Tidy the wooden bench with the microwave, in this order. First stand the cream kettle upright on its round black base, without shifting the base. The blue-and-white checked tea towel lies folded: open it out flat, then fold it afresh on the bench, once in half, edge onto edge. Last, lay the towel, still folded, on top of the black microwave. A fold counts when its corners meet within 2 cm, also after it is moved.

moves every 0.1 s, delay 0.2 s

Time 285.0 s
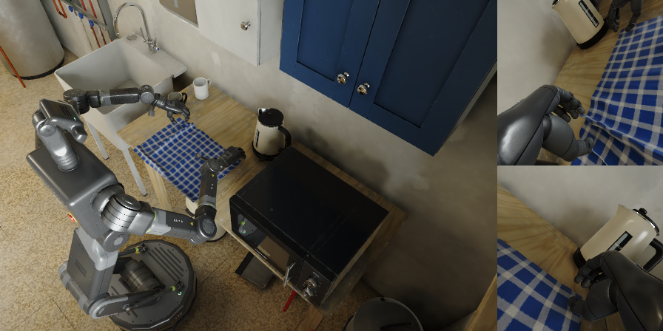C553 R486841519529588537555453569024t515528624i521567625m504567625r487567622l473570609e456806405 L416828570512599505401513490040t515481624i521426625m504425625r488425622l472423609e313772544

R502501489 L496497498498490499500
R502502491t498493501 L497498499499493499500
L499498499
Rt498493501
hold
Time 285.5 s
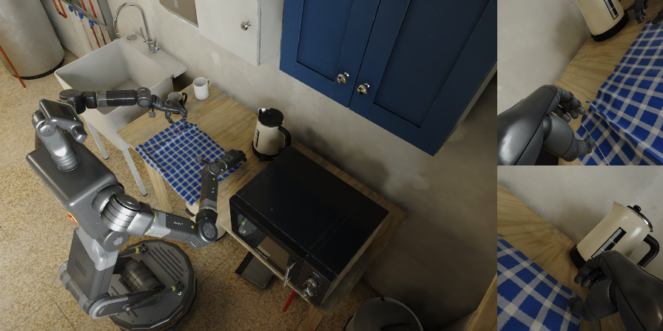C553 R487841514529588537555453569025t515527624i521567625m504567625r487567622l473570609e458806400 L413828569514599504405514472040t515481624i521426625m504425625r488425622l472423609e309772544

Rt498492501
hold
L501499498500501500500t500498500i500501500r500502500l500502500
L502499498501504501500t501492499i500504499m500502499
L505500498502509501500t500498500i500501500m500501500
L507501498502515502500t500492499i500504500m500503500
Rt497491500 L509502498503519503500t499502501i500500501m500501501
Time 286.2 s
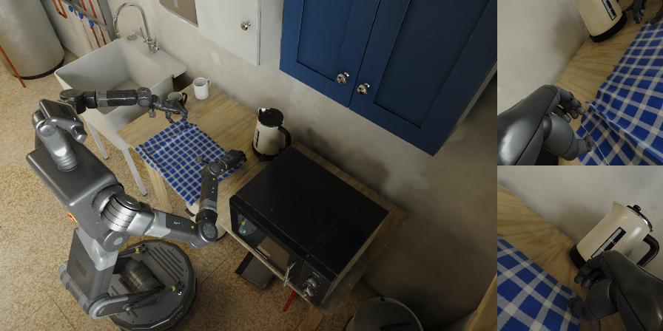C553 R487841514529588537555453569025t515527624i521567625m504567625r487567622l473570609e458806400 L414828569513599504404514476035t515477624i521428625m504426625r488427622l472425609e309772544

L512502497504523503500
Rt497491501 L513502496504525503500
Rt498492501 L513502496504526503500t500502500
L512502496504526504500
L512502496504526503500
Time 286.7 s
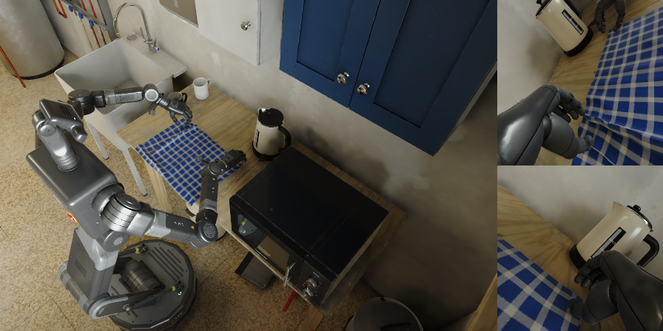C553 R487841515529588537555453569027t514526624i521567625m504567625r487567622l473570609e458806400 L419829568510599505401509512035t515478625i521428626m504428626r488427622l472425609e318773544

L511504497504523503500
Rt499493501 L509508497503519502500
Rt499493502 L506512498502514502500e523501495
L503515499501509501500e517503495
L502516499501506500500e513505495
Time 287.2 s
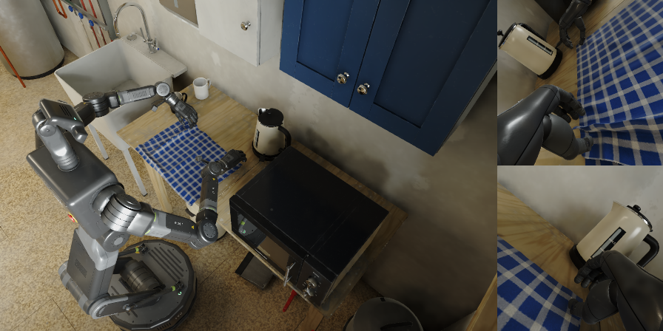C553 R488841514529588537555453569027t515526624i521567625m504567625r487567622l473570609e458806400 L425833567507599507413503550035t515478624i521428626m504428626r488427622l472425609e334775542

L501516499501504500500
L500513499
Rt499493501 L500509499500501500500
L500505499500501500500
hold
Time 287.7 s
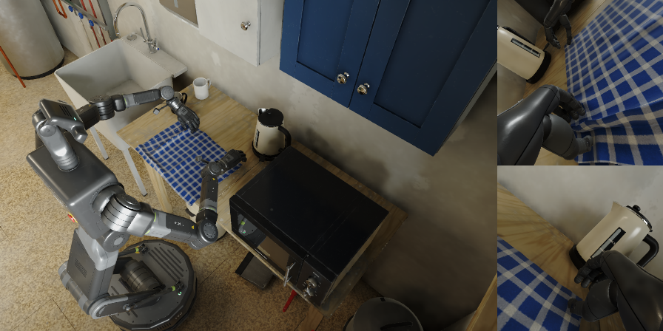C553 R488841514529588537555453569026t515526625i521567625m504567625r487567622l473570609e458806400 L425840567507599508418502557035t515478624i521428626m504428626r488427622l472425609e340777540

hold
L500499499
Rt499493500
Lt500497500i500504500m500504500r500503500l500502500
Lt500495500i500506500m500506500r500506500l500505500
Li500506500
Lt500495500i500507500m500506500r500506500l500505500
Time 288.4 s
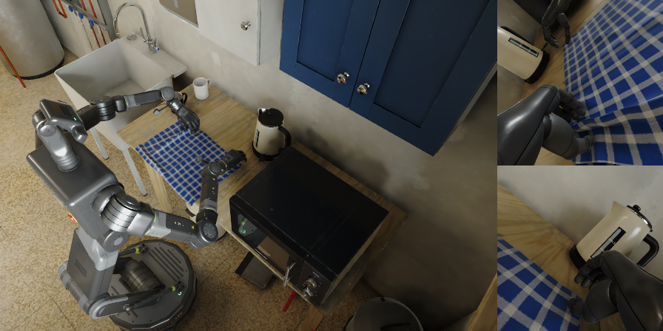C553 R488841514529588537555453569026t515526624i521567625m504567625r487567622l473570609e458806400 L425842567507599507418502558032t515477624i521430626m504430626r488429622l472426609e341778540

Lt500496500i500506500m500506500r500506500l500505500
Lt500496500i500507500m500506500r500506500l500505500
Lt500496500i500507499m500506499r500506500l500506500
Lt500496500i500507499m500506499r500506500l500506500
Lt500495500i500506500m500506500r500506500l500506500
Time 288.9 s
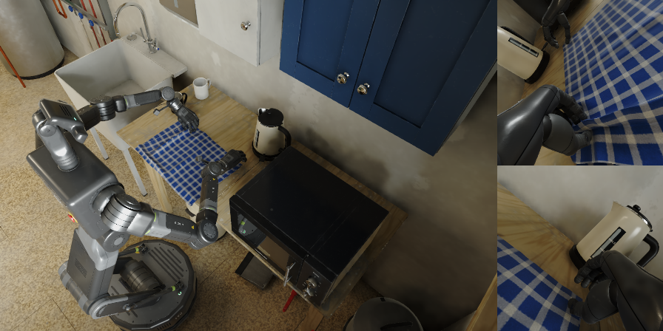C553 R488841514529588537555453569026t515526624i521567625m504567625r487567622l473570609e458806400 L425842567507599507418502558016t515470624i521440626m504439626r488438622l472434609e341778540

Lt500495500i500504500r500506500l501506500
Lt500495500i500505500m500505500r500506500l501506500
Lt500495500i500506499m499505500r500506500l500506500
Rt498494502 Lt500495500m499505500r500506499l500506500
Lt500494500i500505499m500505500r500505499l500506500
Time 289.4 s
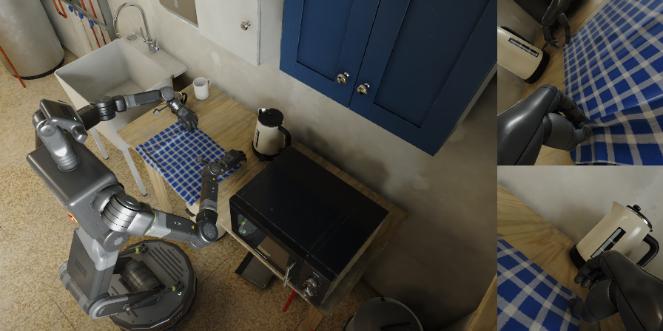C553 R488841514529588537555453569026t515526624i521567625m504567625r487567622l473570609e458806400 L425842567507599507418502558001t515464625i521448626m504447625r488447622l473444610e341778540

Lt500492499m500505499
Lt501489497i500506498m501503498
Lt502475490i499513494m501507496
Lt504463482i497520491m501510494
Rt499493500 Lt505460479i496522489m501512494
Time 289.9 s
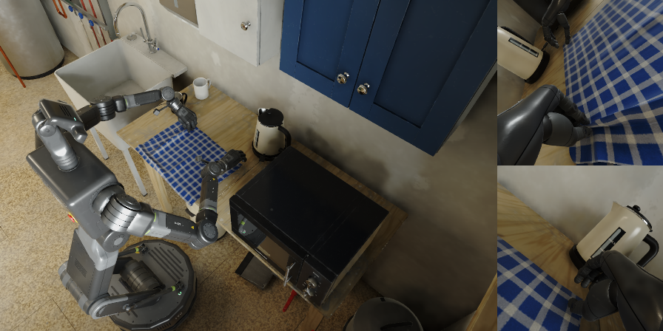C553 R487841514529588537555453569026t515527625i521567625m504567625r487567622l473570609e458806400 L425842567507599507418502558000t515463626i522450626m504451626r488453621l472450610e341778540

R500503498
Lt507461479i496522489
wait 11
L500498499
L501496498
L501493497
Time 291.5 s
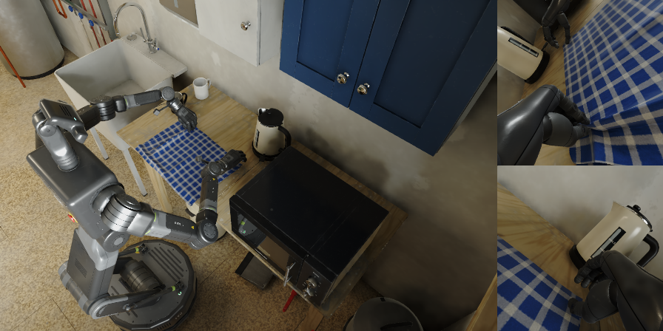C553 R488841514529588537555453569026t515526624i521567625m504567625r487567622l473570609e458806400 L425842567507599507418502558000t513461625i521450626m503451626r488453621l472451610e341778540

L502490496
L502488495
L503486493
L502486494
L502488495
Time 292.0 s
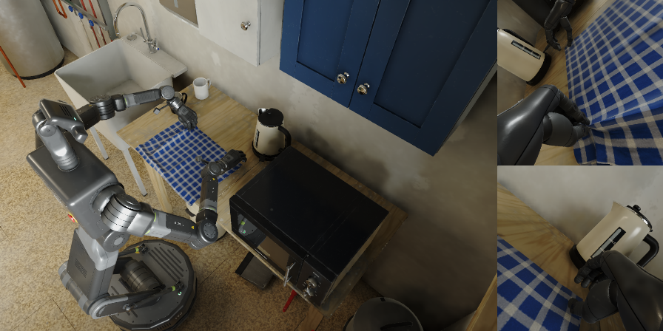C553 R488841514529588537555453569026t515526624i521567625m504567625r487567622l473570609e458806400 L426838566507599507418502558000t513461625i521450626m503451626r488453621l472451610e340776540

L502492496
hold
Rt499493501 L500498499
hold
hold
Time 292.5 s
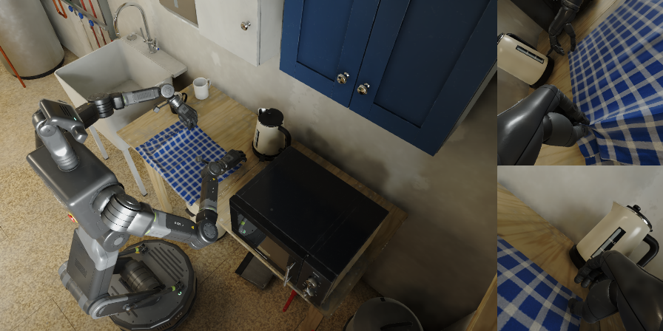C553 R488841514529588537555453569026t515526624i521567625m504567625r487567622l473570609e458806400 L427834564507599507418502558000t513461625i521450626m503451626r488453621l472451610e339775541

L501500498502500502500
L502502497504500505500
L505506494507500509500
L506510493509500513500
Rt500494501 L506511494510500514500
L505510495509500513500
L503508497507500510500
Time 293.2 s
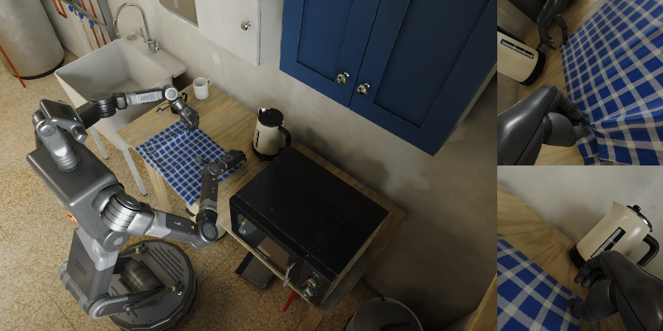C553 R487841514529588537555453569026t515526624i521567625m504567625r487567622l473570609e458806400 L428837563496599516419487557000t513461625i521450626m503451626r488453621l472451610e344773541

L502505497505500506500
hold
Rt499494501 L500500499501500501500
L499499500
hold
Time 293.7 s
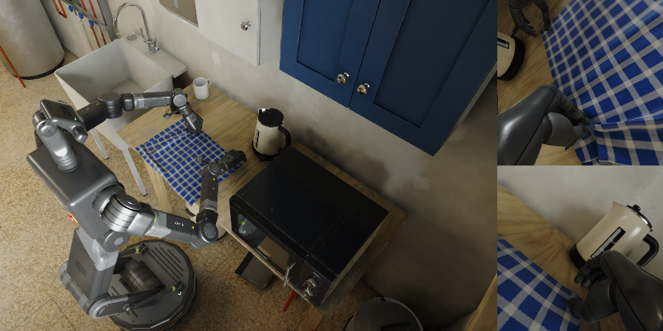C553 R488841514529588537555453569026t515526624i521567625m504567625r487567622l473570609e458806400 L430840562481595526422469555000t513460625i521450626m503451626r488453621l472451610e352772538

hold
Lt506466483i497520491m502509495r500498501l500499500
Rt499494501 Lt504484493i499505497m501497498r499491501l498492501
Lt502507499i499488501m501484500r499479502l498481501
Lt502515500i500482501m500481500r500484500l500480500
Lt503518500i499480499m501483500r501491499
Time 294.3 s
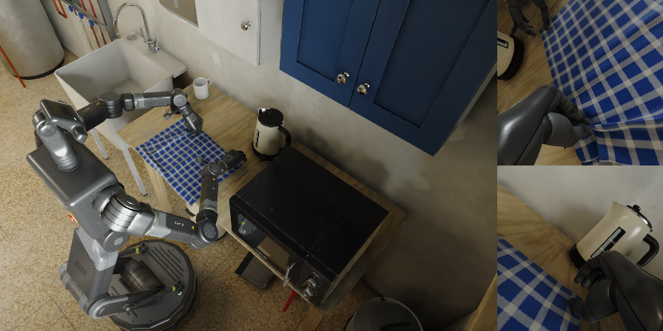C553 R488841514529588537555453569026t515527624i521567625m504567625r487567622l473570609e458806400 L430841562481595526422469555000t513461625i522450626m503449625r487448622l471446610e352771538

Lt501513501i500486499m501492500r501494499
Lt500504500i500496499l501498499
hold
Rt498494501
L500498499t500499500
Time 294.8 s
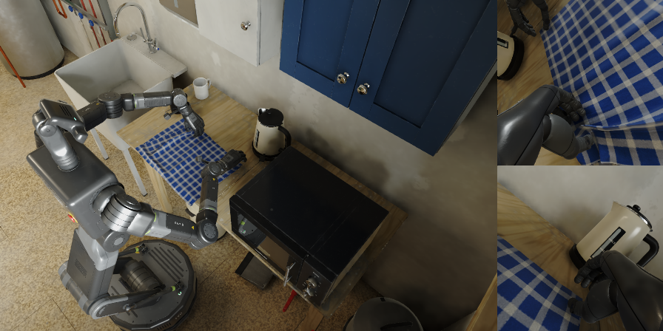C553 R488841514529588537555453569026t515527624i521567625m504567625r487567622l473570609e458806400 L430841562481595526422469555032t515477625i521430625m504430626r488431622l472429609e352771538

hold
L500497499
Le500496501
L499497499
L499496500499499498500
L498495501498498496500
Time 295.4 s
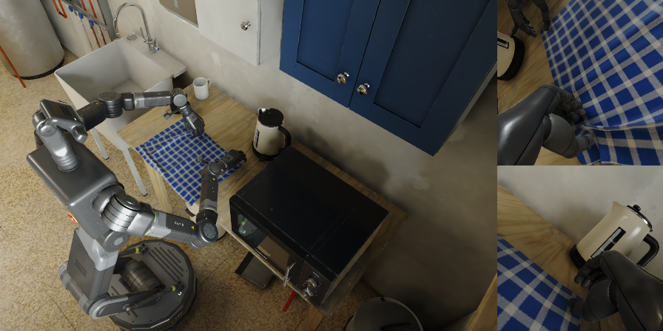C553 R487841514529588537555453569026t515527624i521567625m504567625r487567622l473570609e458806400 L430840562481595527422469555030t515476624i521431625m504430626r488430622l472428609e352770539

Rt499493501 L497493502496496494500
L497492502495495493500
L497490503494494491500
L497490503494494490500
L497490504494493490500
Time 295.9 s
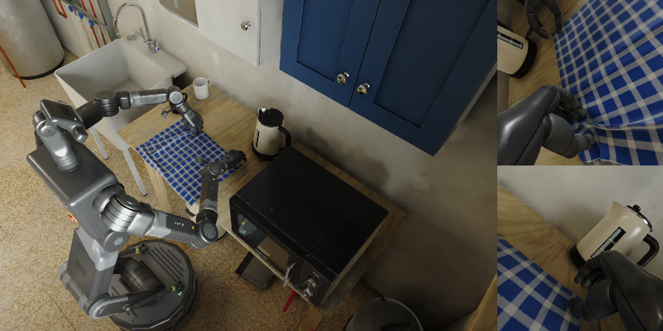C553 R487841514529588537555453569026t515527624i521567625m504567625r487567622l473570609e458806400 L429837563488597520417479552030t515476624i521431625m504430626r488430622l472428609e347771540

L497490504495494490500
L497491503496495492500
L498494501497496494500
L499496500498498496500
hold
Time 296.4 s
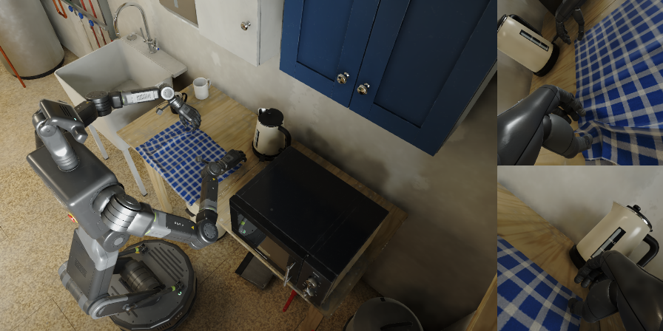C553 R487841514529588537555453569026t515527624i521567625m504567625r487567622l473570609e458806400 L428833564502599511410497544030t515476624i521431625m504430626r488430622l472428609e337773542

hold
hold
L500500501501498498500
L501501503503496495500
L501502506505494492500
L501502508506492489500
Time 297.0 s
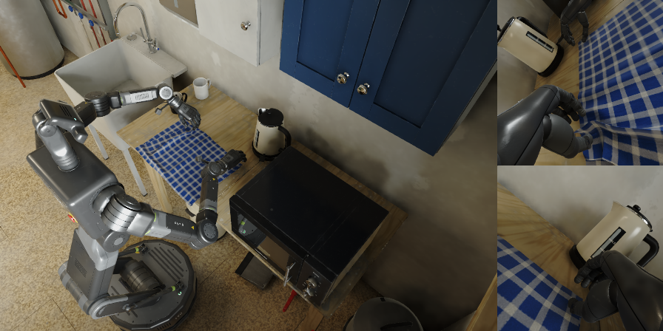C553 R488841514529588537555453569026t515527624i521567625m504567625r487567622l473570609e458806400 L428833565506599510409501542030t515476624i521431625m504430626r488430622l472428609e335774542

L501502510507490487500
L502503511508490486500e480506499
L502503511509490485500
L502503510508491486500
L502505507506492489500
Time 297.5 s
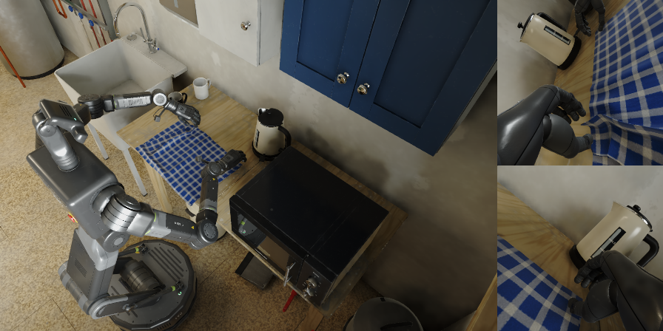C553 R487841514529588537555453569026t515526624i521567625m504567625r487567622l473570609e458806400 L430834571524594524406517528030t515476624i521431625m504430626r488430622l472428609e324778542

L502506506505494491500
L501508502
Rt500493501 L500510500
L500510499
L500511499
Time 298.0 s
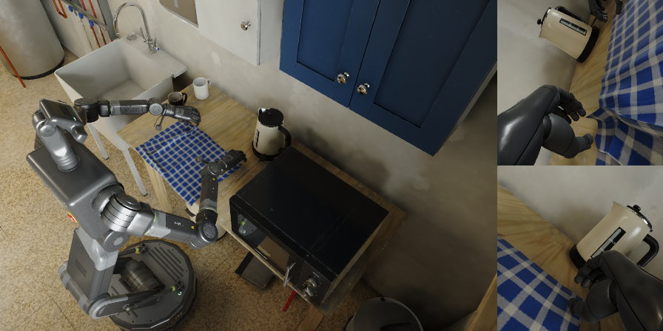C553 R487841514529588537555453569026t515526624i521567625m504567625r487567622l473570609e458806400 L431838575535587535407529521030t515476624i521431625m504430626r488430622l472428609e321782540

L500509499
L500506499
L498504500
L496503502
L495502505
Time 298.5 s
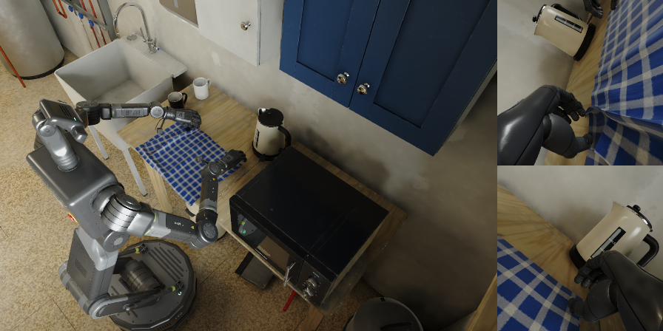C553 R488841514529588537555453569026t515526624i521567625m504567625r487567622l473570609e458806400 L431842575535587535407529521030t514475624i521431625m504430626r488430622l472428609e322784539

L494502506
L493501507t501505501
Rt499494501 L492501507
L492501507t500507501
L492501507t500508501
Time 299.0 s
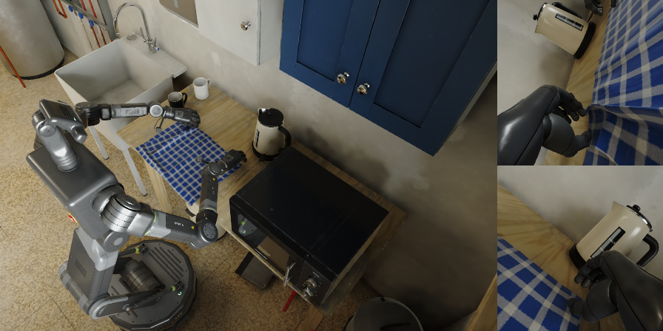C553 R488841514529588537555453569026t516526624i521567625m504567625r487567622l473570609e458806400 L429842577535587535407529521026t515471624i521431625m504430626r488430622l472428609e322785539

L493502505t500508501
Rt498493501 L495502504t500508501
Lt500508501
hold
Lt500508501
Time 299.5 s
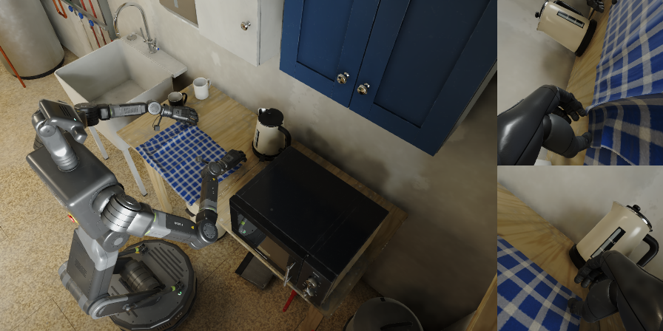C553 R488841514529588537555453569026t515527624i521567625m504567625r487567622l473570609e458806400 L427842580535587535407529521028t515473624i521431625m504430626r488430622l472428609e320786539

L497502500t500509501
hold
Lt500509502
L497502501500500500500
Rt499494501 L495502503
L492503505t501508501
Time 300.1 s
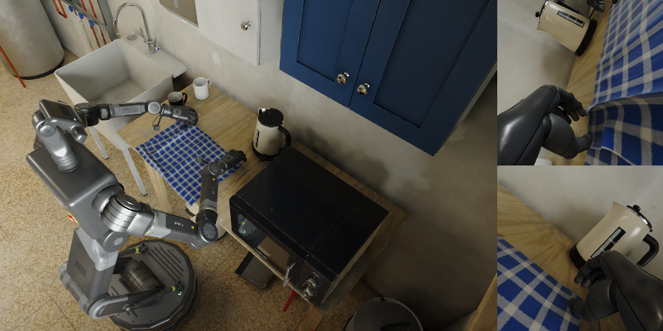C553 R487841514529588537555453569026t515526624i521567625m504567625r487567622l473570609e458806400 L427842580535587535407529521030t515475624i521431625m504430626r488430622l472428609e320786539

L491503507
L491503508
L491503507
L490503507
L490503507
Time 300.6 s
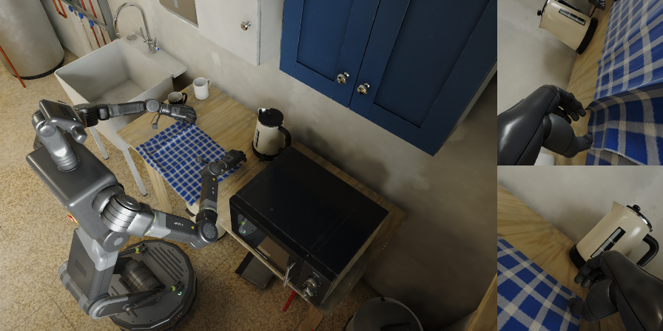C553 R488841514529588537555453569026t515527624i521567625m504567625r487567622l473570609e458806400 L424842583535587535407530521030t515476625i521431625m504430626r488430622l472428609e319787538

L491503508
L491503508
L491503507
Rt498493500 L492503506
L493503504
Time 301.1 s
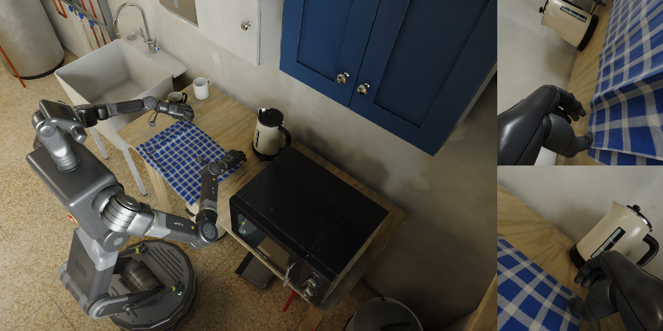C553 R488841514529588537555453569026t515527624i521567625m504567625r487567622l473570609e458806400 L420842587535587535407530521030t515475625i521431625m504430626r488430622l472428609e318787538

L495503502
Rt498493501 Lt501509500
hold
Rt498494501
hold
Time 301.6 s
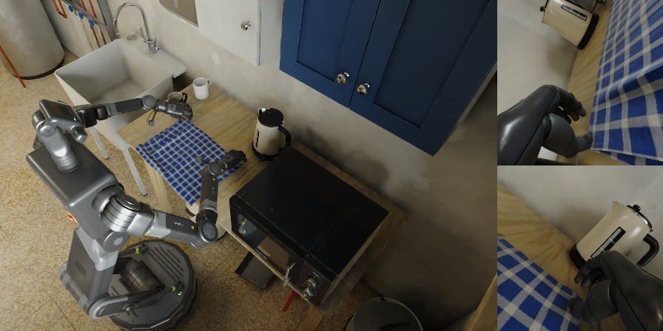C553 R488841514529588537555453569026t515526624i521567625m504567625r487567622l473570609e458806400 L419842588535587535407530521030t515476624i521431625m504430626r488430622l472428609e317787538

hold
R500499498t498486501i500507500m500507500r500507500l500507500 L498499499
R499495498t498485501 L498495499t501508502e497494503
R498489496t499484501r500506500 L497490496
R494485493500501499500 L494485490498499499500t501503501
R487481487502503498500t500495500 L487482481496499497500t500496500
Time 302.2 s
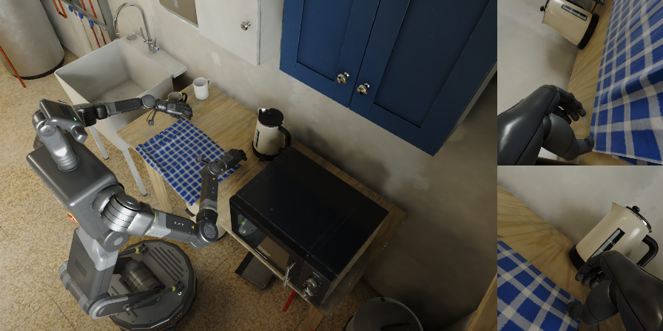C553 R487840514529588537555453569040t514518625i521573625m504573625r487573622l472576610e458806400 L419841588535587535407529520036t515482625i521431625m504430626r488430622l472428609e317787538

R479481480502505498500t501506500 L478482473493499495500t499493499
R470482473503506497500t501508499e492510481 L468486463490499493500t499493499
R464485469503507497500t501508499e488512479 L461489456488499492500
R461488466504508496500e483515479 L457492452487499492500
R461489466504508496500t500502500 L458493453487499492500
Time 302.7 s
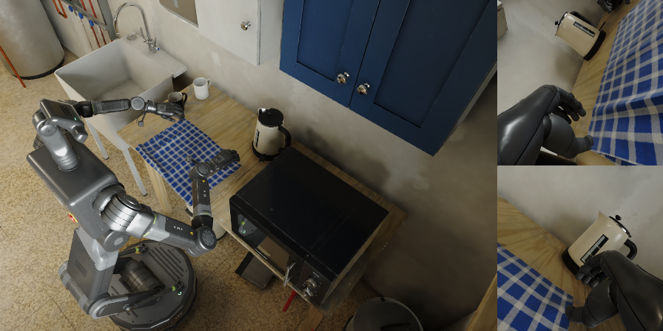C553 R478832505535586538558449564043t515516624i521574625m504574625r487575622l472576609e457808394 L408834575541587526409538515032t515477625i521431625m504430626r488430622l472428609e301782538

R464490468503508496500 L461494456488499492500
R467491471503507497500 L465495461489499493500e460495477
R467493470503507497500 L468495464490499494500e465495476
R464495465503509496500 L472496468491499494500e469498475
R460498460503510495500 L477497473492500495500e475502476
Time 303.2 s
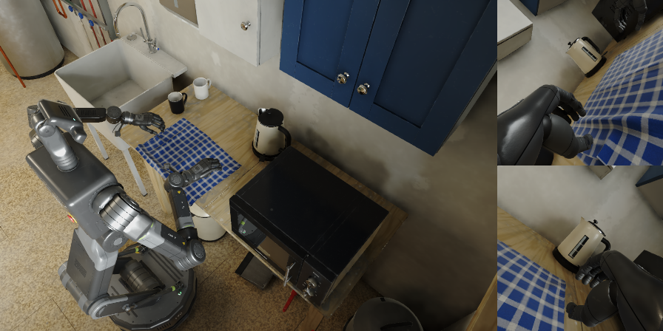C553 R458826488546581537562441551040t515519624i521574625m504574625r487575622l472576609e445817382 L387830551553584508415553503031t515476625i521431625m504430626r488430622l472428609e273778525

R458503456503511495500 L484499482495500497500
R460507457503512495500e466512480 L492499490497500499500
R464508461503511496500e468509483 L498499496
R471508468502509496500e474506486
R480506478501507497500 L501500501500500500500
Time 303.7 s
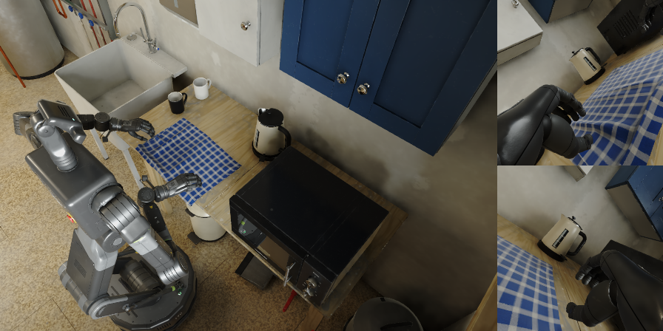C553 R440826468558575533565433537040t515519624i521574625m504574625r487575622l472576609e432822374 L380829542557582502418557498031t515476625i521431625m504430626r488430622l472428609e265778518

R489504487501504498500
R495502494
R500501498
hold
hold
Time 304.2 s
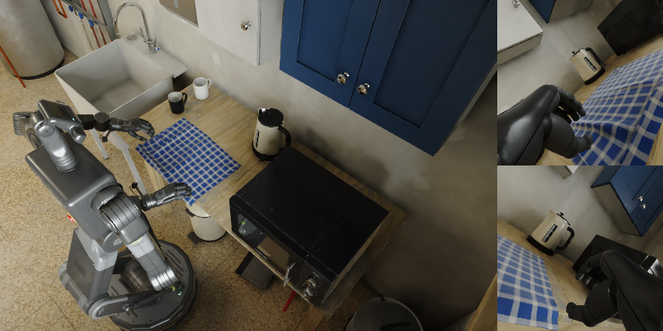C553 R432828460563572530565430530040t515519624i521574625m504574625r487575622l472576609e423824369 L379829543557582502418557498031t515476625i521431625m504430626r488430622l472428609e265778518

hold
hold
R502500501 L502500500
R503501502 L503501500
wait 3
L502505501
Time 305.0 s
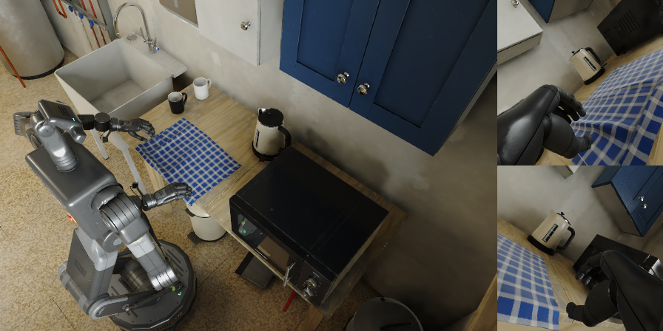C553 R432829460563572529565430530040t515519624i521574625m504574625r487575622l472576609e423824370 L380830543557582502418557498031t515476625i521431625m504430626r488430622l472428609e265779518

L502511501e503515493
L502518501
L501522502
L501520502
L502515501
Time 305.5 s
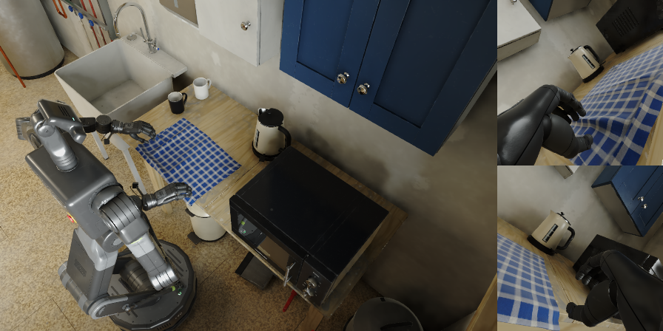C553 R432829460563572529565430530040t515519624i521574625m504574625r487575622l472576609e423824370 L380836543557582502418557498031t515476625i521431625m504430626r488430622l472428609e267786515

L501510500
R501502500 L500506499
R501505500 L499503498
R501508500500500499500 L499502497
R501510500 L498501496t501504501
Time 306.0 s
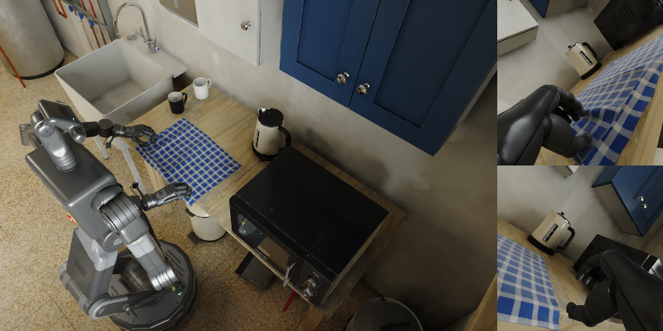C553 R432829460563572529565430530040t515519624i521574625m504574625r487575622l472576609e423824370 L380841543557582502418557498027t515473624i521431625m504430626r488430622l472428609e268790513

R500511500501500499500 L497501495t501505501
R500511499501500499500 L497501495t501506501
R500511499 L497501495t501507501
R501511500500500499500 L497501495t502508501
R501511501501500498500 L497501495
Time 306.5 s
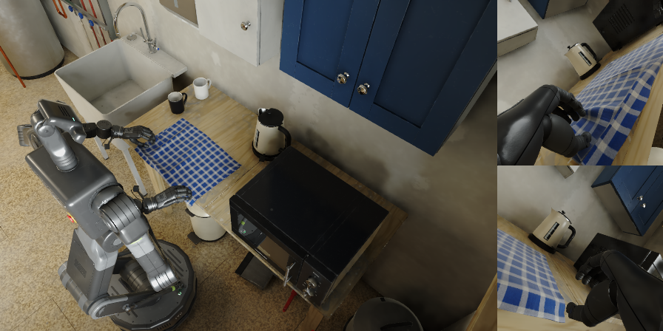C553 R432834460565570530564429529040t515519624i521574625m504574625r487575622l472576609e423824369 L378841542558582502418558498026t514472624i521431625m504430626r488430622l472428609e267789511

R500510500 L497500496t502509501
R500508500 L497500496
R501506500500500500500 L498498497
R502504500 L499498497t501508501
R501505500501500499500 L498497496
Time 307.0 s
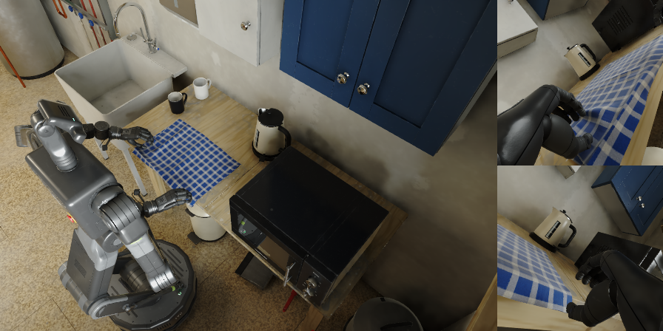C553 R432839460566568531562427529040t515519624i521574625m504574625r487575622l472576609e422824368 L376841540558582502418558498029t516475624i521431625m504430626r488430622l472428609e265789510

R501508500501500497500 L496498495t500506501e495501492
R500510500501500497500 L494499493t500504501
R501511500501500497500e502501503 L494500492t499502501
R501512500502500497500 L495499492t500501501
R503512501502500497500 L495498493
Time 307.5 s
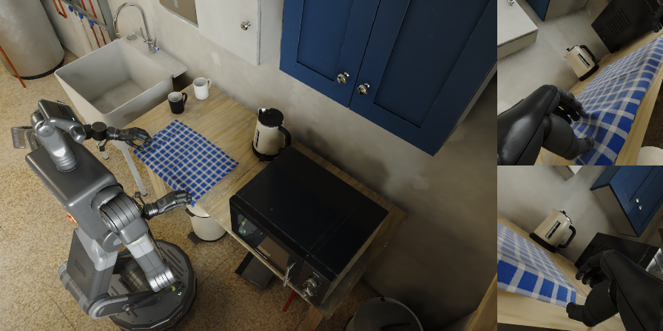C553 R432843460569565532559424527040t515519624i521574625m504574625r487575622l472576609e421824368 L374840537557582502418557498034t516479625i521431625m504430626r488430622l472428609e262788507

R504509504501500498500 L497494495t500501500
R507505506 L499489497t500499500
R510502508500500499500 L501484500t500497499
R511500509 L502482500t500496499
R510500508 L502484501
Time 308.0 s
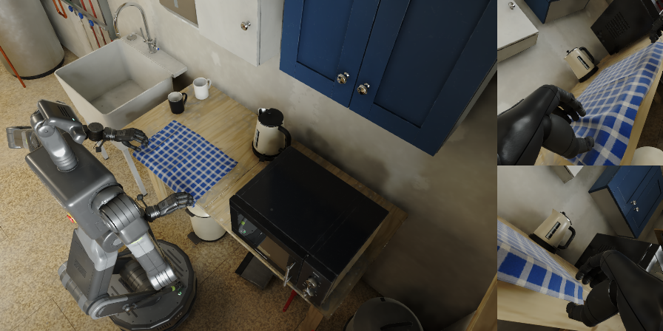C553 R433847462571562533556421526040t515519624i521574625m504574625r487575622l472576609e422824370 L371837534557582502418557498034t515479625i521431625m504430626r488430622l472428609e259786505

R508500506 L502488500
L501493500
hold
hold
L502500500
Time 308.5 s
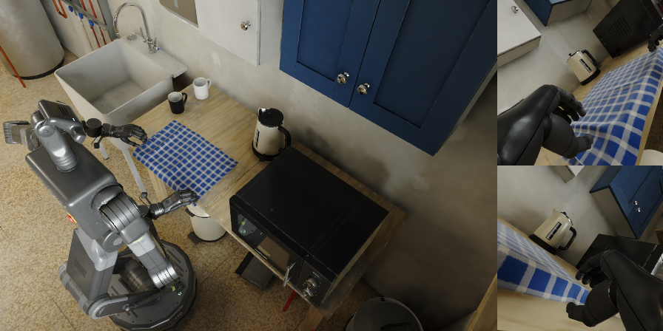C553 R437847465572561533556421526040t515519624i521574625m504574625r487575622l472576609e423825372 L372831535557582502418557498030t515476624i521431625m504430626r488430622l472428609e258780507

hold
hold
Rt500494500i500506500m500506500r500506500l500506500 L500500498500499499500t500506500i500494500m500494500r500494500l500494500
Rt500488500i500512500m500512500r500512500l500512500 L498501495500499497500t500511500i500489500m500489500r500489500l501491500
Rt500488500i500512500m500512500r500512500l500511500 L494503491500498495500t500516500i500484500m500484500r500487500l500484500
R500500499l500506499 L492504487500497494500t500513500i500487500m500488500r500487500l501490500
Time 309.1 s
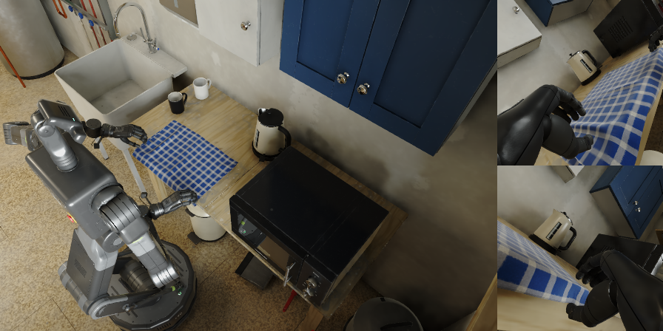C553 R437847465572561533556421526045t515517624i521577625m504577625r487578622l472580610e423825372 L371831534558581502419558497036t515479624i521428625m504427626r488427622l472425609e258781507

Rl500502499 L491505485501496493500e494520461
R500500499 L491505485501496493500l500499500e496520458
R500500499 L491508487501497492500e500522456
R500501499 L492511489501497492500e505524458
R501502499 L494518492500498492500l500498500
